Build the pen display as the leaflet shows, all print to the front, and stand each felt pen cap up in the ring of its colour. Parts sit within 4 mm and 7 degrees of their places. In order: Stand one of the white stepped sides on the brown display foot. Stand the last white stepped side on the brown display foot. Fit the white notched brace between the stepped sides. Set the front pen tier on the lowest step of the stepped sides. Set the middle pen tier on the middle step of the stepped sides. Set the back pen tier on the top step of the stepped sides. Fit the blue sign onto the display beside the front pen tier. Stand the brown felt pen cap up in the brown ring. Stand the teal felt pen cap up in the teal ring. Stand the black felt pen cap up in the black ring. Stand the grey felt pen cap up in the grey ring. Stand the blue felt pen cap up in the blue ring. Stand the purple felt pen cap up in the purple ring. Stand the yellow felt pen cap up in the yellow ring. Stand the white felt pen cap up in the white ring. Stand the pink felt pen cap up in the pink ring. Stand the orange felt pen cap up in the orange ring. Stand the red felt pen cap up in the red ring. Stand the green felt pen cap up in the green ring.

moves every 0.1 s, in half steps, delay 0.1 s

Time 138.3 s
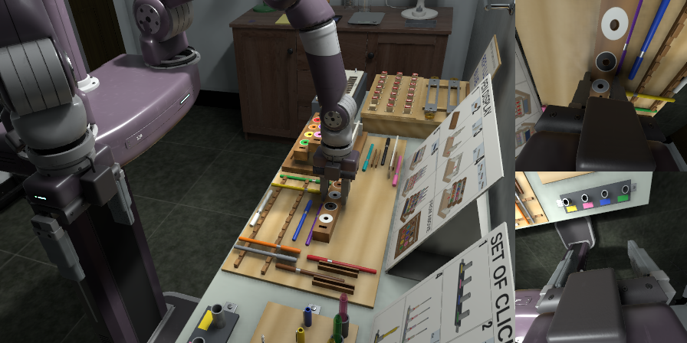C534 R442596350500600500467500406094e420482384 L532661451499600501406499534036e508538460

L499498502500500500490
L500498500500500500490
hold
hold
L499498502
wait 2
L498464499
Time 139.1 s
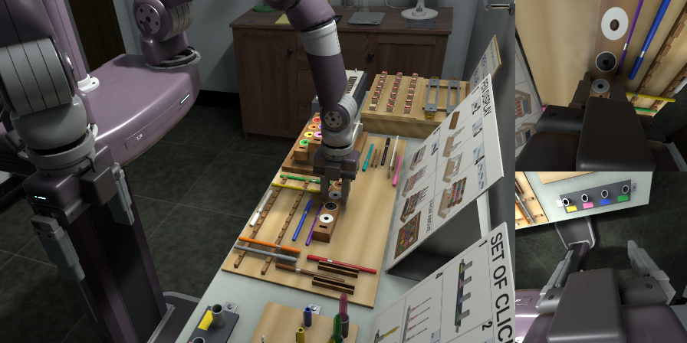C534 R442596350500600500467500406094e420482384 L533661451499600501406499534036e508539460

L500428494
L510400483
L519390476
L530396504
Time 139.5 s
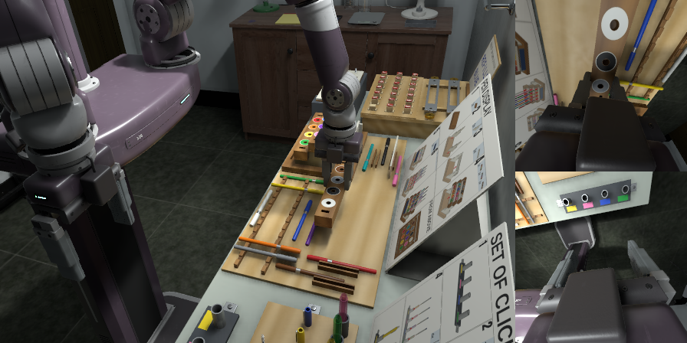C534 R442596350500600500467500406094e420482384 L534645448500600501406500534036e505528460

L540414541
L540440572498500501500
L534462590
L525476597
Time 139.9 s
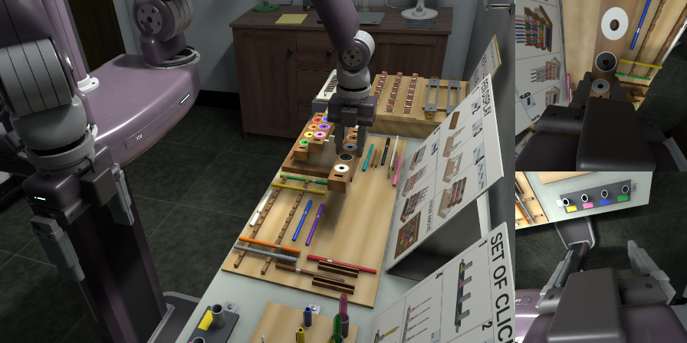C534 R442596350500600501467500406094e420482384 L542630458499600500406499535036e503516468

L522480598
L520482598
L518486601
L516490601
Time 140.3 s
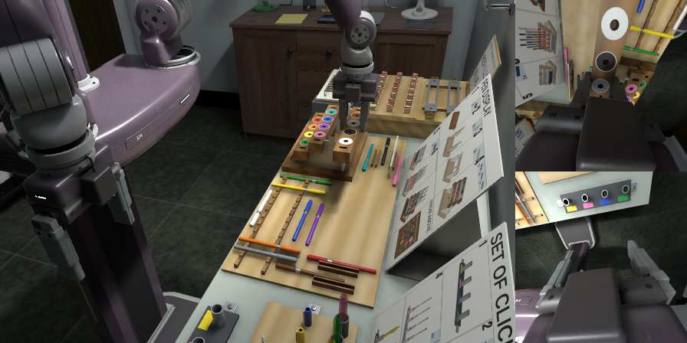C534 R442596350500600500467500406094e420482384 L546627475499600500406499534036e505513481

L516494601
L516498599501500498500
L512502594
L509512574
